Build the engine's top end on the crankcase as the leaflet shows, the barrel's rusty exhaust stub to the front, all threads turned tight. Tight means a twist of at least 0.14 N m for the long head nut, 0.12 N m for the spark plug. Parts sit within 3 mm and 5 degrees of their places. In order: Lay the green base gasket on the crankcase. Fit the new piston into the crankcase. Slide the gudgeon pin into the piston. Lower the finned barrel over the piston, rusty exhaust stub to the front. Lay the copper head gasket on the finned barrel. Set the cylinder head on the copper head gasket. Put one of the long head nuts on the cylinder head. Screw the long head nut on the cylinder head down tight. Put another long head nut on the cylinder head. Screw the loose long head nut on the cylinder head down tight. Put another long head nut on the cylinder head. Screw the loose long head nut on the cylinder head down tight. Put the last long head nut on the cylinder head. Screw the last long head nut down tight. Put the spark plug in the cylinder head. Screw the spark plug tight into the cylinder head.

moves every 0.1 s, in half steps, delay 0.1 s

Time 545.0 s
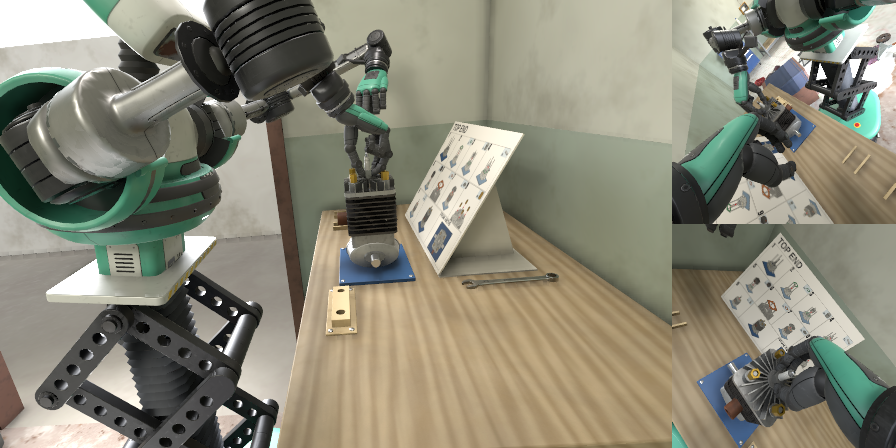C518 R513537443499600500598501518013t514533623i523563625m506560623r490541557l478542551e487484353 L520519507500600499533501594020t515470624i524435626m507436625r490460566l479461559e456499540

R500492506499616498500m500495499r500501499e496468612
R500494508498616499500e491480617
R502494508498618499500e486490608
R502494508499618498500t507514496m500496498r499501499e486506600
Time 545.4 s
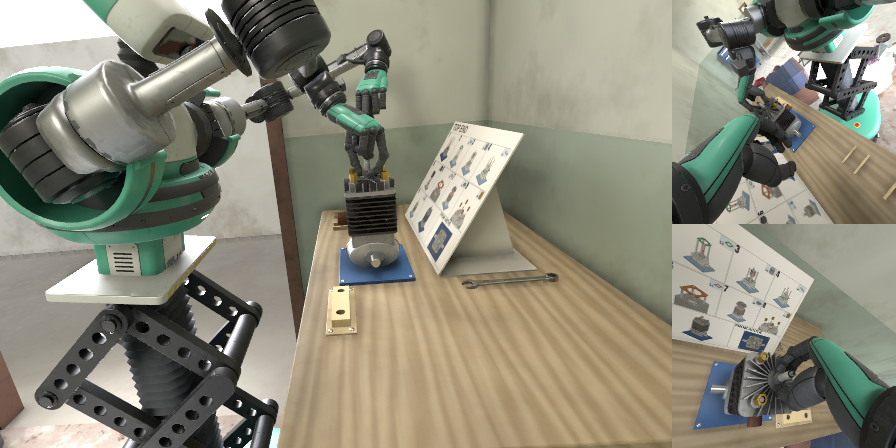C518 R513537444499600500579501439013t514533623i524562625m506559624r490542556l478542551e485480375 L520519507500600499533501594020t515470624i524435626m507436625r490460566l479461559e456499540

R504494505499606498500t505510498i499494499m500497499e487514583
R504494505499566498500t501503500i500498500m500499500r500500501
Rt500499500i500500499m500501500r501499500
Rt500498499i500501499
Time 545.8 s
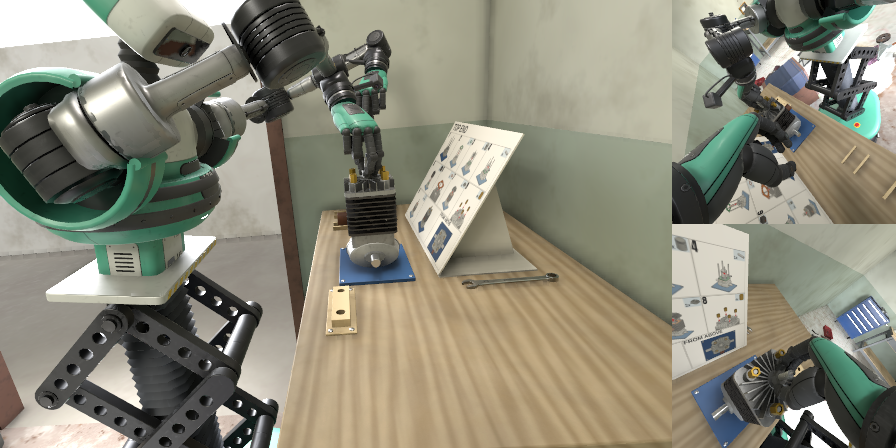C518 R513536444499600500541500409014t513533624i524564626m506561625r490542556l478542551e484482386 L520519507500600499533501594020t515470624i524435626m507436625r490460566l479461559e456499540

Rt500498499i500502499m500501499
Rt500498499i500502500m500501499
Rt500497500i500502500m500502499
hold
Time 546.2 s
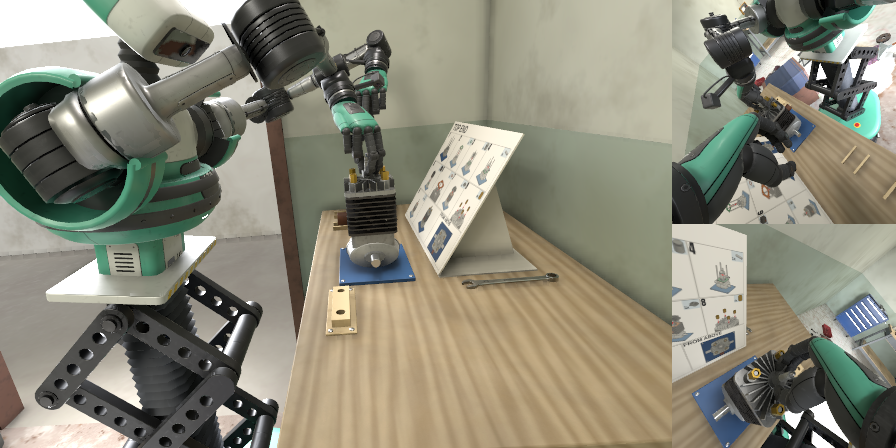C518 R513536444500600500540500409019t513530623i524566625m506563624r491542556l478542551e484482386 L520519507500600499533501594020t515470624i524435626m507436625r490460566l479461559e456499540

hold
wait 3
R500500500500454500500
R499498498500408500500e505472432
R499496496499386498500
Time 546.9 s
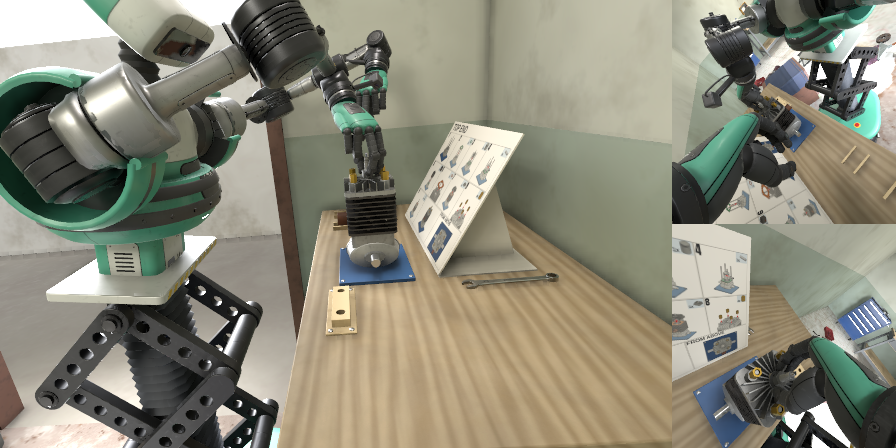C518 R514536445500600500551500414023t513528623i524567625m506565624r491542556l478542551e484481384 L520519507500600499533501594020t515470624i524435626m507436625r490460566l479461559e456499540

R499498498499384498500
R499500498500384500500m500499500e504498394
R499498498500386500500t501500500m500501500r500499502l500499501
R501498498500386500500t501499501m500502501r500499503l500498504
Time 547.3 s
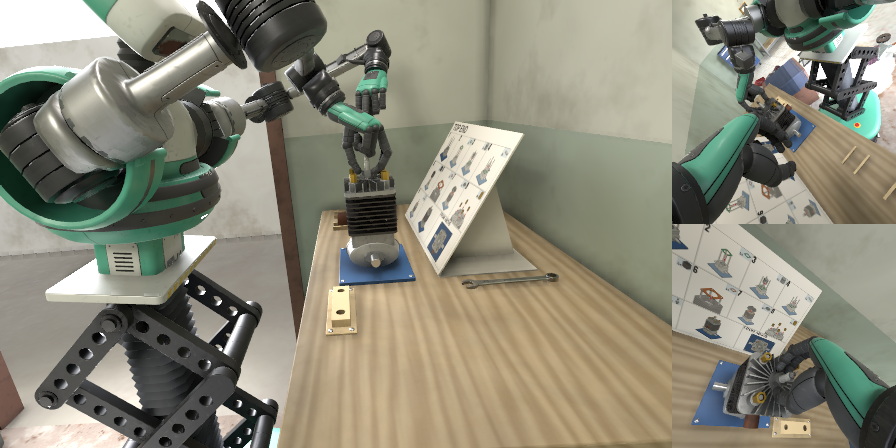C518 R513536444500600500598500480022t513528623i524567625m506564624r491542556l478542551e485478365 L520519507500600499533501594020t515470624i524435626m507436625r490460566l479461559e456499540

R501500498500386500500l500499503e499542398
R501500496502390501500t501499501i499501501m500502501r499500506l501498503
R501500498502394501500l501499504
R504502499501398502500t501499500r500500503l501499504
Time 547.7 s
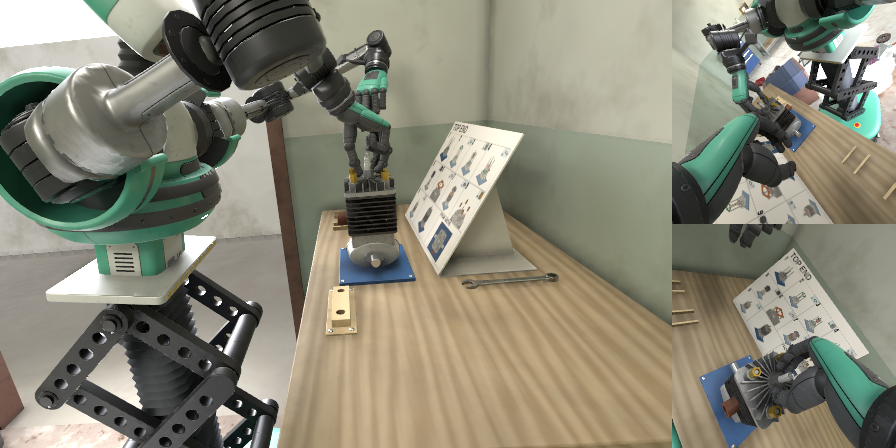C518 R513536444500600499581500558025t514527624i524567625m506566625r491540560l478540554e485486345 L520519507500600499533501594020t515470624i524435626m507436625r490460566l479461559e456499540

R504502499500400500500r500500502l500500504
R502502501501396502500r500500502l500500502e516574506
R502504499501390502500
R502504499500386500500t500505500i500494499m500496500r500500502
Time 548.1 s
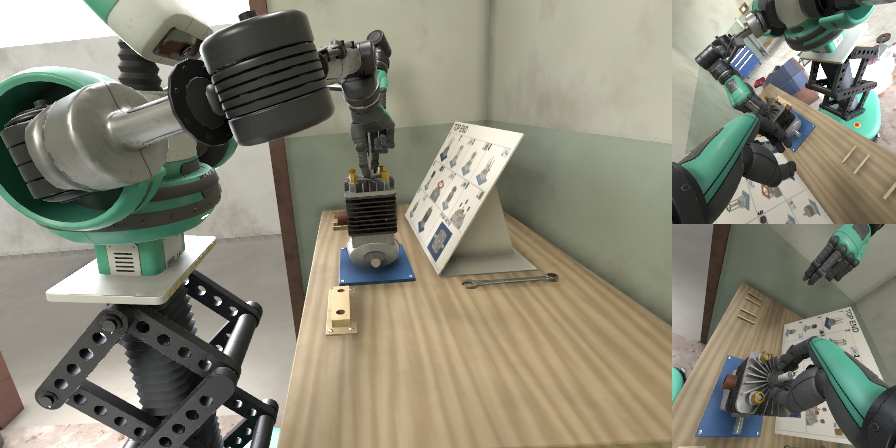C518 R514536444500600499520501598026t515526624i523568626m506567625r490540564l479539559e487499341 L520519507500600499533501594020t515470624i524435626m507436625r490460566l479461559e456499540

R502504501502384499500
R501502504502384499500i500495500m500495500
R499500502500384500500i500499500m500499500
Rt501514496i499493498m500495498r500500498l500500499
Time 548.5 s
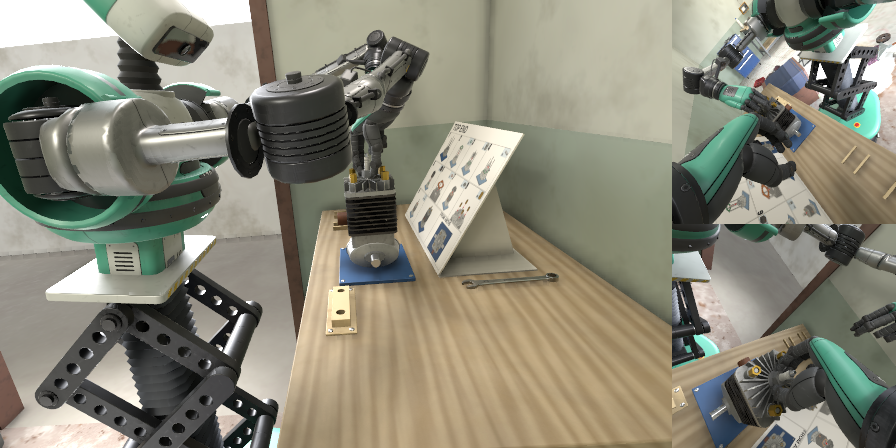C518 R514537444500600501433499574018t515530624i524564626m506563625r490540566l479539559e492509363 L520519507500600499533501594020t515470624i524435626m507436625r490460566l479461559e456499540

R499500498498522499500t503525490i498487495m499490495r500500497l501500497e499496475
R501498496499590498500t502523491i498489496m500492496r500500497
R498496494502614499500t502515495i499491497m500497499r500500497l501501497
R497496497502616499500t503515495i498489497m500496499r500500497e477472402
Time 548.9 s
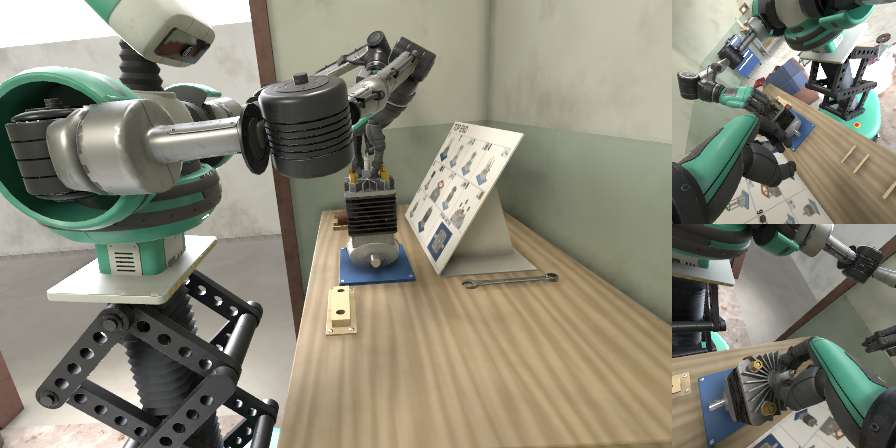C518 R514537444500600500450500587012t513534623i524563625m506560623r490540563l479539557e491508351 L520519507499600499533501594020t515470624i524435626m507436625r490460566l479461559e456499540

R498494499500614500500t504516495m500494498r500500497l500500498
R496494501500610500500t505515495r500500497l500500498
R496494501502608499500t505513496i498491497m500495498l500500498
R496494501502606499500t505511497i499493498m500497499r500501497l500501498
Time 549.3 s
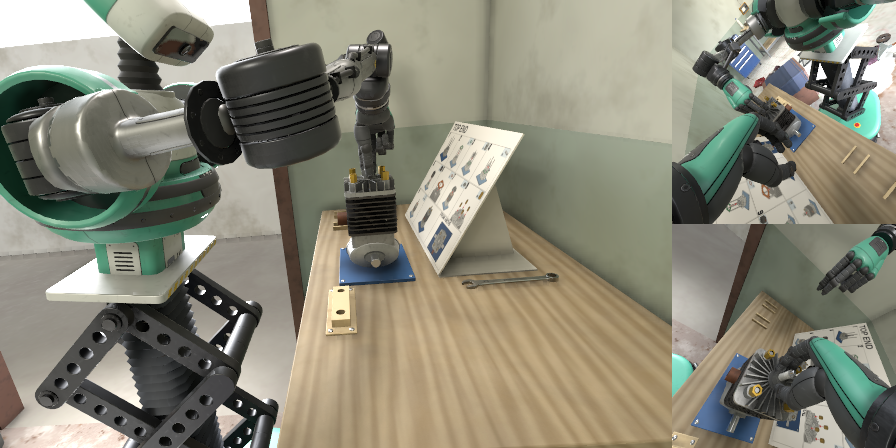C518 R514537444499600499529501596012t513533623i524562625m506559624r490540560l479540554e487498340 L520519507499600499533501594020t515470624i524435626m507436625r490460566l479461559e456499540

R497492503501608498500t504509497i499494498m500498499l500501498e492434521
R497492503499610498500t504508498m500499500e498434551
R497492505499614498500t504507498i499494498r499501499l500501499e501438575
R497492505499616498500e503450595
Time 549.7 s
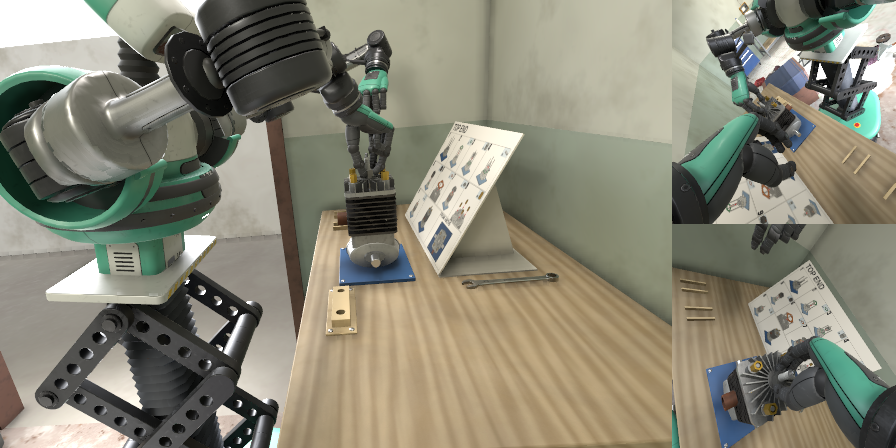C518 R513537443499600500588501548014t514533624i524563625m506560624r490541557l479541552e486486348 L520519507499600499533501594020t515470624i524435626m507436625r490460566l479461559e456499540

R500492506499616498500r500501499e502462604
R500494506499616498500t504507498i499495499m500499499r500501499e498474611
R500496506499616498500e492482613
R500496506498616499500e486490608
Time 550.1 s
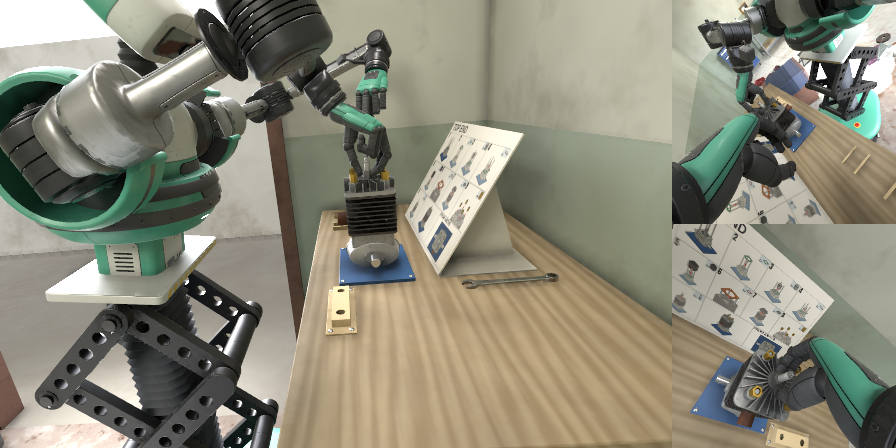C518 R513537444499600501597501477014t514532624i524562625m506560624r490542556l478542551e487481364 L520519507500600499533501594020t515470624i524435626m507436625r490460566l479461559e456499540

R502496506498616499500t505509498
R501498504498606499500t503506499i499496499e488516585
R502498501499566498500t502502500i500499500m500499500
R502498499500526500500t502499500i500501500m500499500
